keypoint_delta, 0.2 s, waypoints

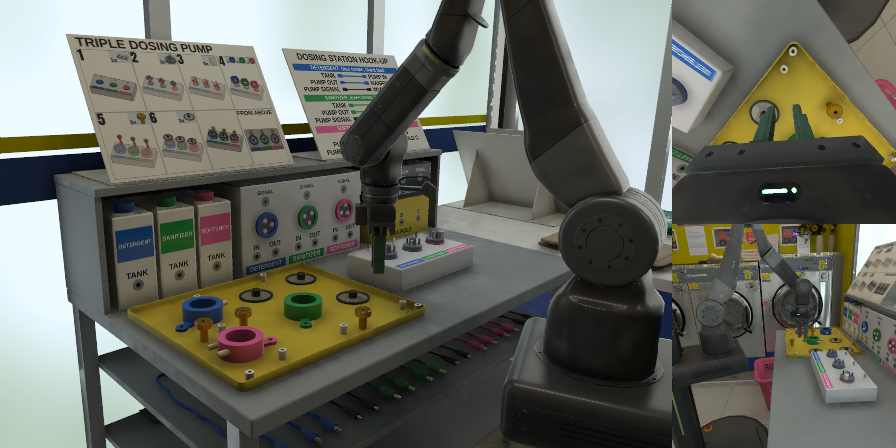R 83 326 1019, 0 100 1, 2 1 -100, 25. Base. Camera 418, 0 24 97, 100 -1 0

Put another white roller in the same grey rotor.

R472503452500501499497501499 B500500500
